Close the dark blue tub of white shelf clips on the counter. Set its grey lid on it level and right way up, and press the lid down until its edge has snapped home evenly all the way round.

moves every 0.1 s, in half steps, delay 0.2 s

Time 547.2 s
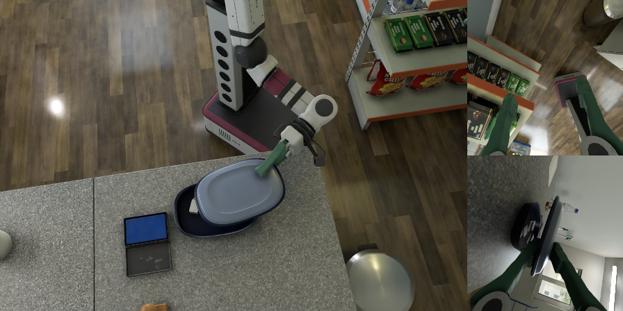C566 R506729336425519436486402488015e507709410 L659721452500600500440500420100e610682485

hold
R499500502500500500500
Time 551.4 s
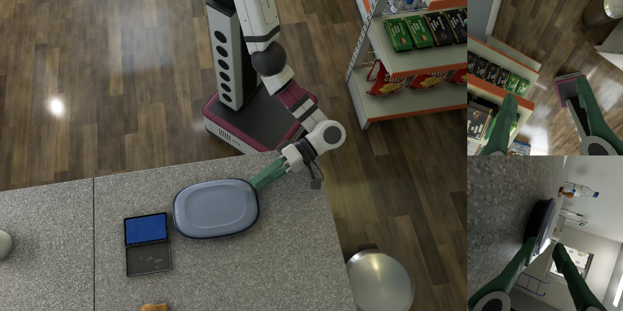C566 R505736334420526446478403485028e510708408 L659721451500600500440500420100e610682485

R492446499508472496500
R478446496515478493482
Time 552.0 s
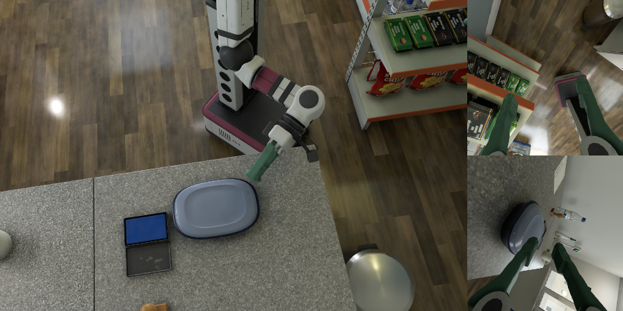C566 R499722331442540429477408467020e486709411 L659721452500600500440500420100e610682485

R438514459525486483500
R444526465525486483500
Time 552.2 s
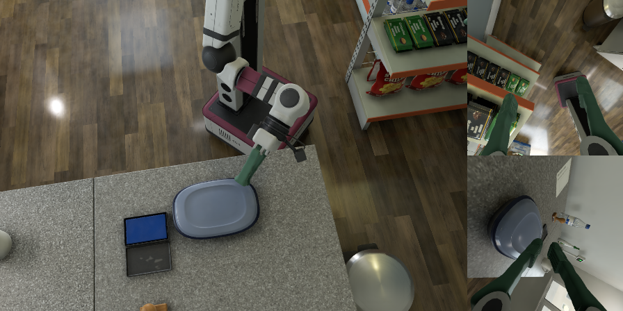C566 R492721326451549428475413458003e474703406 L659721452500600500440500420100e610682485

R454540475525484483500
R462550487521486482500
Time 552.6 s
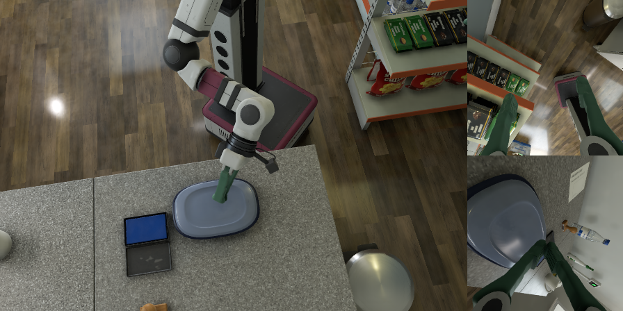C566 R481728319465567434471426440000e457690401 L658721451500600500440500420100e610682485

R502532501
R503520499
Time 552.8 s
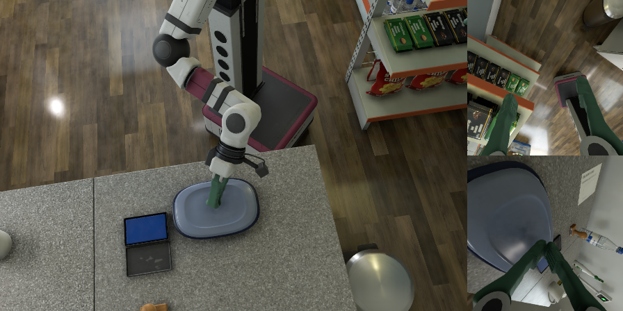C566 R478734319469571436469429436000e458691402 L658721452500600500440500420100e610682485

R501514498
R496516499
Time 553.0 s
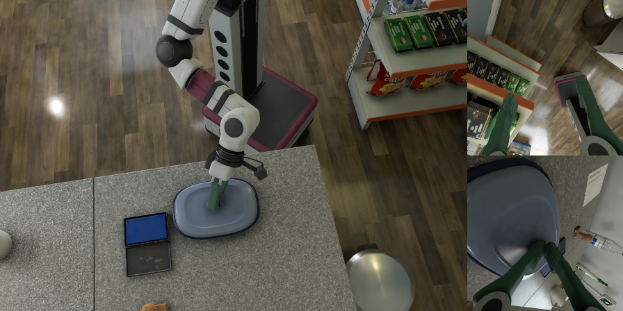C566 R479736319469571436469429436000e459693402 L659721451500600500440500420100e610682485

R496520499
R495524496503500499500
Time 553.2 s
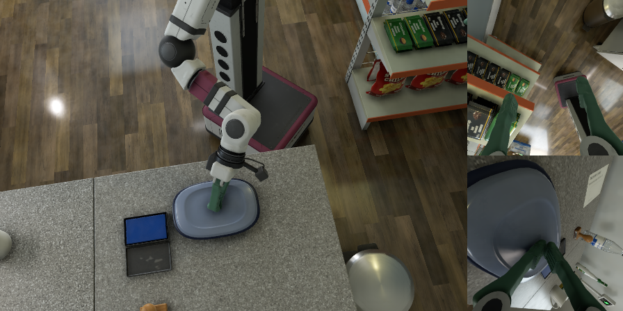C566 R479736319469570436470429437000e460693402 L659721452500600500440500420100e610682485

hold
hold
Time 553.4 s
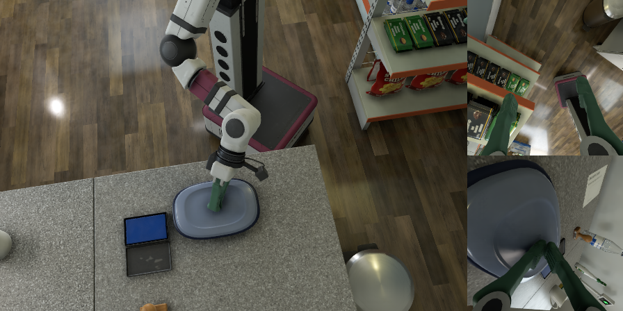C566 R479736319469569435470428437000e460693402 L659721452500600500440500420100e610682485

hold
hold
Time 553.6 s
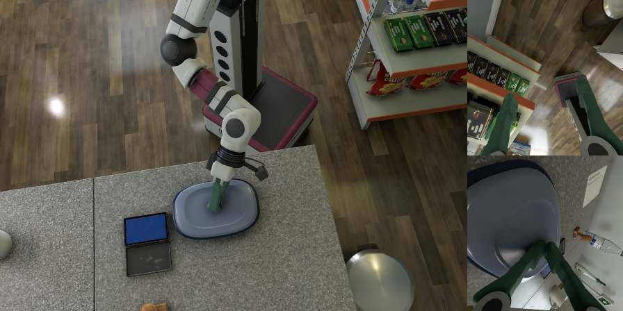C566 R479736319469570435471428437000e460693402 L659721453500600499440499420100e610682485

R499508497
R494494498
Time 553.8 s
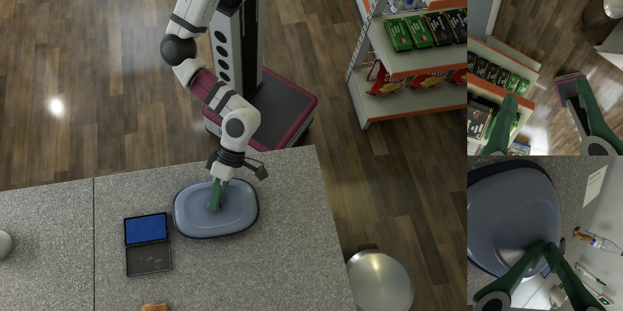C566 R479736319469570435471428437000e460693402 L659721453500600499440499420100e610682485

R471484485
R446480474
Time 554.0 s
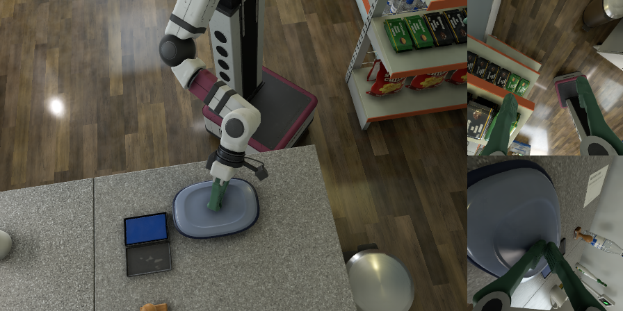C566 R478736319470571436470429436000e458692402 L659721451500600500440500420100e610682485

R430486469
R425494465
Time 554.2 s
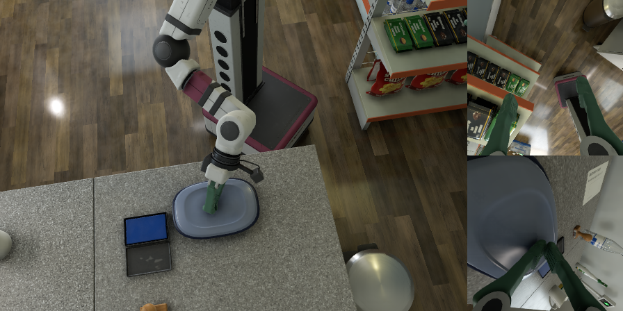C566 R473734315469571436470429436000e454687400 L659721451500600500440500420100e610682485

R424498462
R428500464
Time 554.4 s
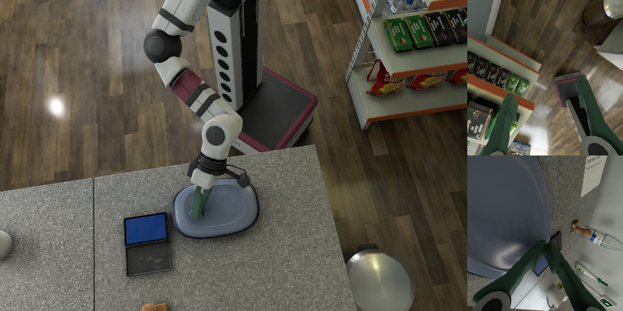C566 R464733312470571436469429436000e452682399 L658721452500600500440500420100e610682485

R439500470
R455502478
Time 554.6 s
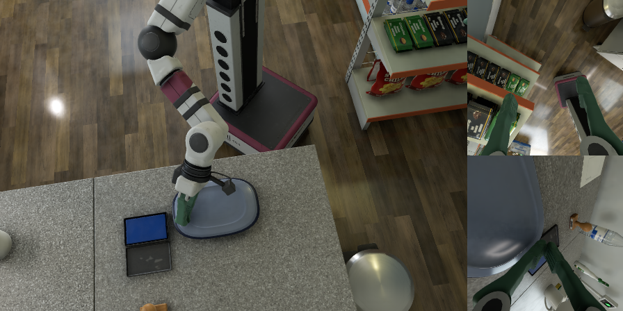C566 R456734307470571436469429436000e450679397 L658721451500600500440500420100e610682485

R476524489
R496544499
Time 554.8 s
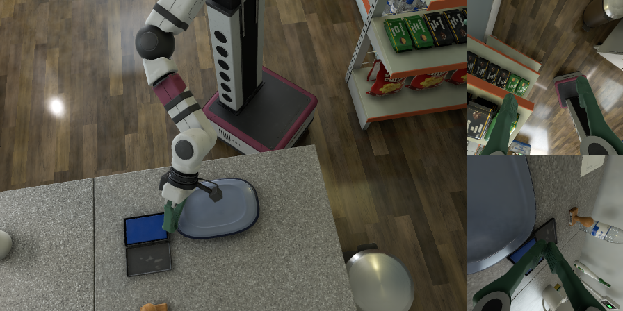C566 R451734304470571436469430436000e450678396 L658721451500600500440500420100e610682485

R513534507
R524512511
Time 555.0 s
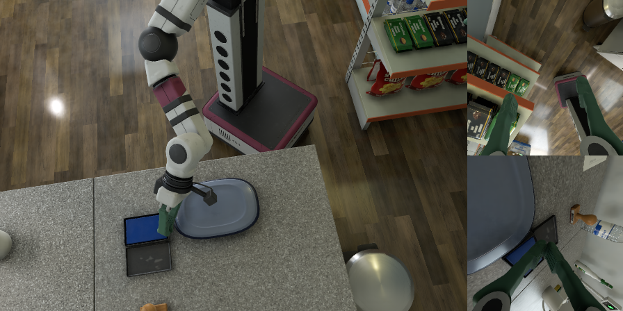C566 R450738304470571436469429436000e453682397 L658721452500600500440500420100e610682485

R523500513
R517500511
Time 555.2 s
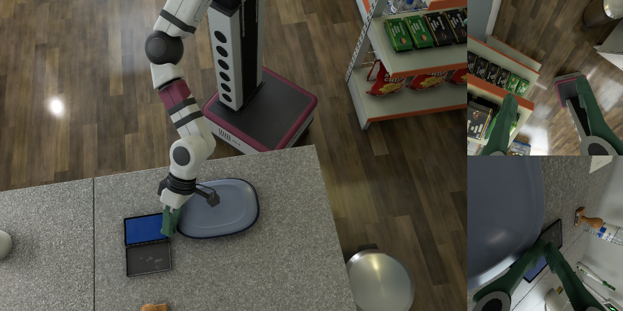C566 R453740305470571436470429436000e454684397 L659721451500600500440500420100e610682485

R511500506
hold
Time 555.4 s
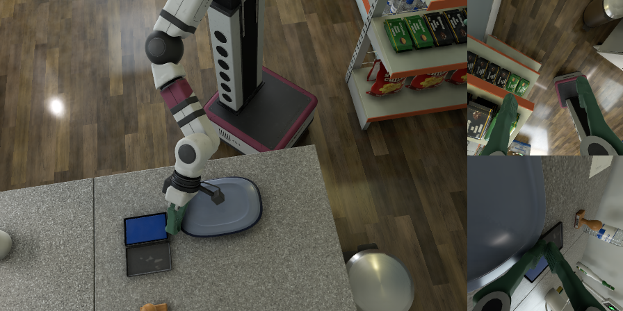C566 R455740306470571436470429436000e454684398 L658721452500600500440500420100e610682485

hold
hold
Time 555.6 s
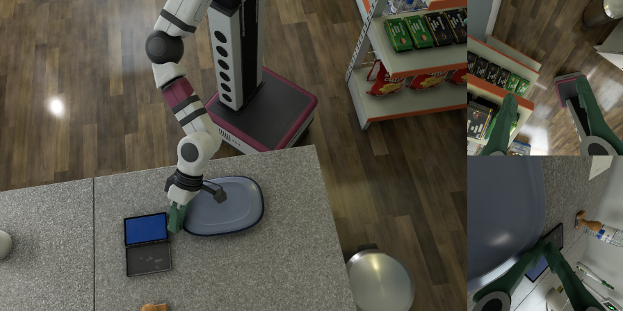C566 R455740307470571436470429436000e454684398 L659721451500600500440500420100e610682485

R498478499
R502454501500500500510
R530446517500500500508
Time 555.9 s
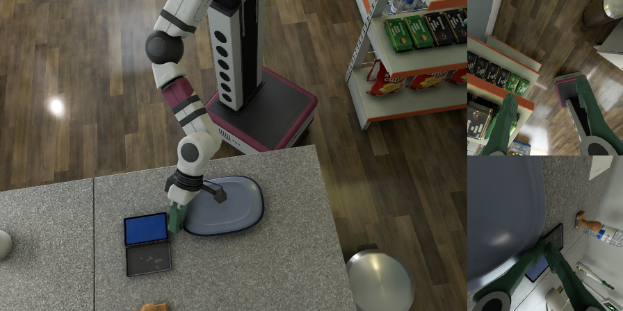C566 R455739307470571436469429436000e453683398 L659721451500600500440500420100e610682485

R561448537500500500519
R580456550
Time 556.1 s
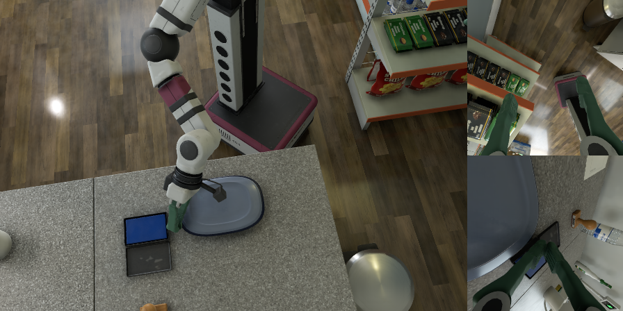C566 R456734307470571436470429436000e449678397 L658721451500600500440500420100e610682485

R587464554500500500531
R589468555
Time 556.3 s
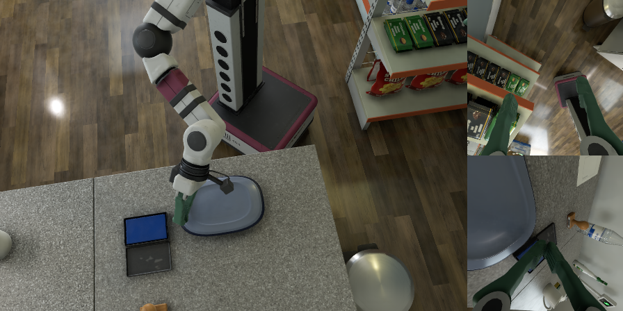C566 R464728312470570436470429436004e448677398 L658721451500600500440500420100e610682485

R589470555502500501536
R588470557
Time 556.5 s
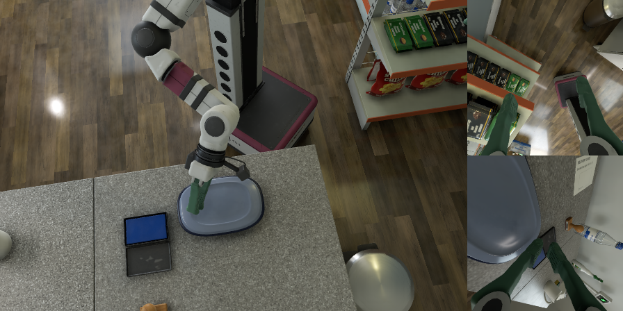C566 R473724318470570436470429437010e449679398 L659721452500600500440500420100e610682485

R588470557500502500540
R588470557500502500539
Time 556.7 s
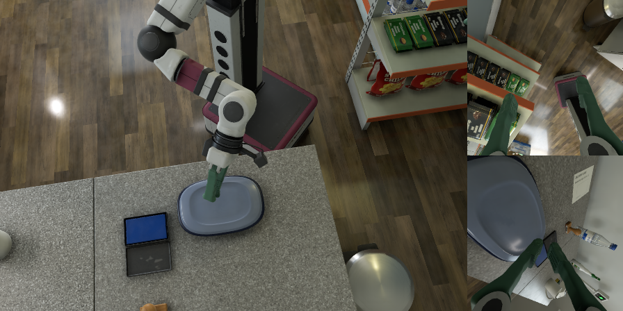C566 R485720326470571436470429436020e454686399 L658721451500600500440500420100e610682485

R589470555500500500540
R582472550502500501532
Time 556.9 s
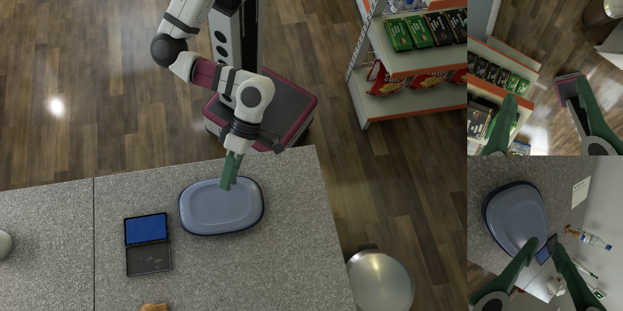C566 R492718331470570436470429437033e463694401 L658721451500600500440500420100e610682485

R569476544
R541486527
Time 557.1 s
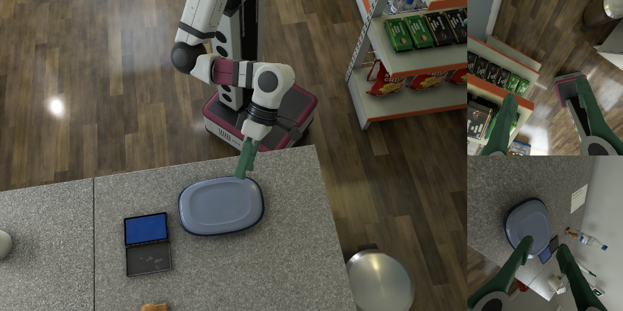C566 R502714337470570436470429436051e475702403 L658721451500600500440500420100e610682485

R514496509
hold
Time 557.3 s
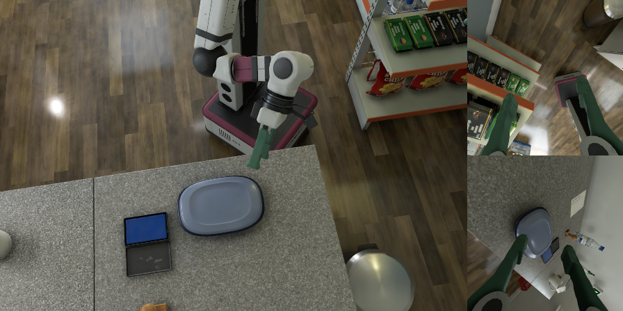C566 R508712341470571436470429436069e483705405 L659721452500600500440500420100e610682485

hold
R500500500
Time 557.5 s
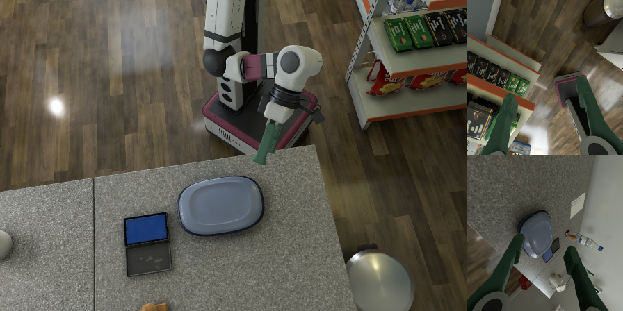C566 R509712342469571436470429436070e483705405 L659721452500600500440500420100e610682485

hold
hold
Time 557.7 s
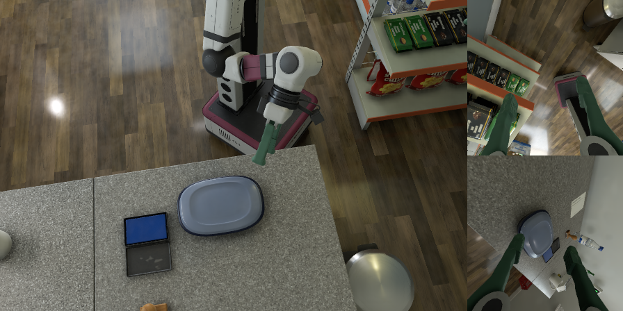C566 R509712341469571436470429436070e483705405 L658721451500600500440500420100e610682485

hold
hold
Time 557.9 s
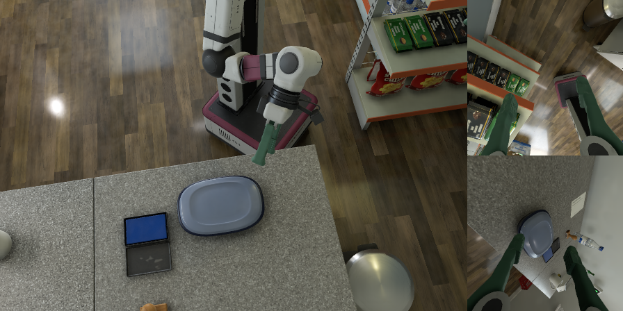C566 R509712341469571436470429436070e484705405 L659721451500600500440500420100e610682485

hold
hold
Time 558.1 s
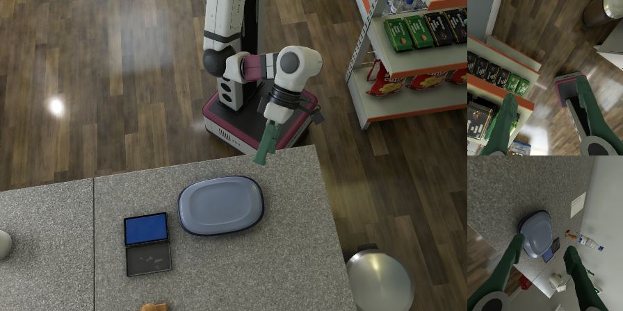C566 R509712342469571436470429436070e484706405 L659721451500600500440500420100e610682485

hold
hold
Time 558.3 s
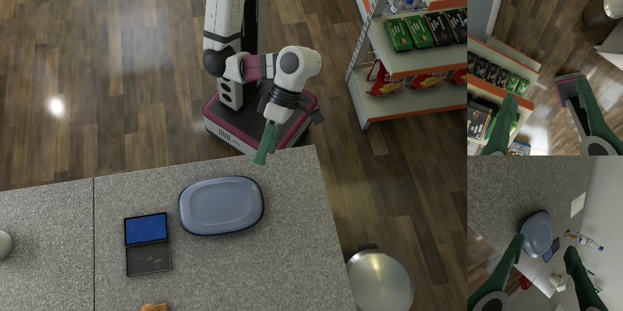C566 R509712341469571436470429436070e484706405 L658721451500600500440500420100e610682485

hold
hold
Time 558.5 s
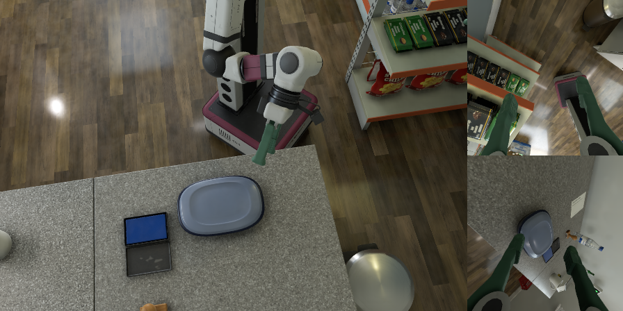C566 R509712341469571436470429436070e484706405 L659721451500600500440500420100e610682485

hold
hold
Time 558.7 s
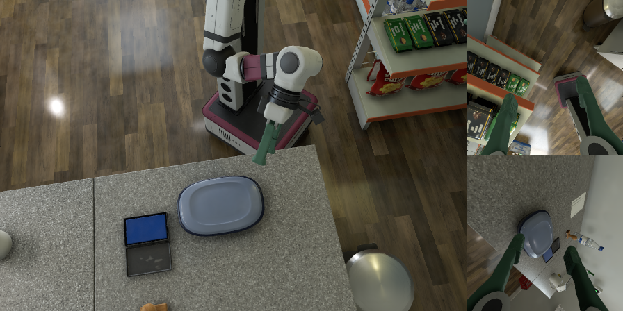C566 R509712341469571436470429436070e484706405 L659721451500600500440500420100e610682485

hold
hold
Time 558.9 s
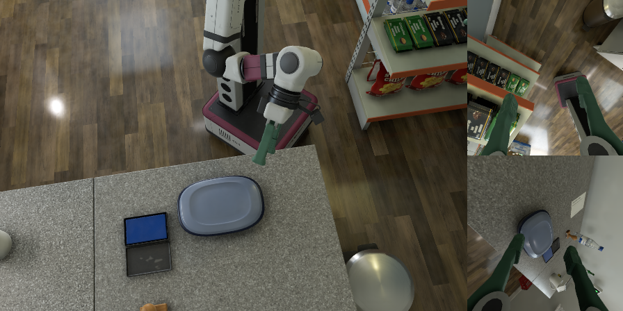C566 R509712341469571436470429436070e484706405 L658721451500600500440500420100e610682485

done
